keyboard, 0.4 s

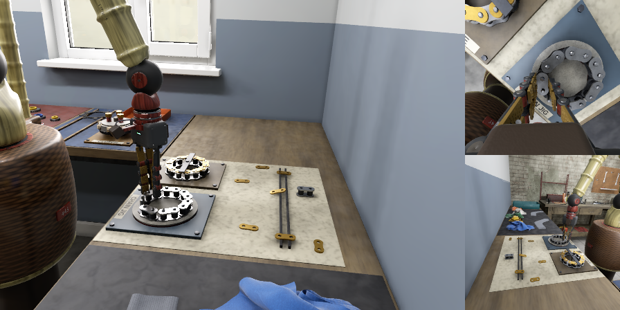R -189 413 800, 2 100 -1, 69 -2 -72, 22. Base. Camera 1261, 1 37 93, 100 -4 0

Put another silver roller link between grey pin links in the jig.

> s1 z15
